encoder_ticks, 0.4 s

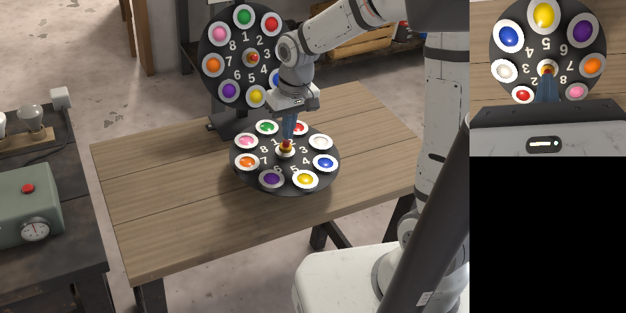R joints -23 12 122 0 45 9, 441 159 146, 0 0 -100, -24 97 0, 0. Torso joints 450. Camera -356 446 847, 72 -15 -68, -18 -98 2
1791,2190,3439,2047,2562,2150,0,450

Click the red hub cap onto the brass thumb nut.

1783,2082,3429,2047,2679,2157,40,451
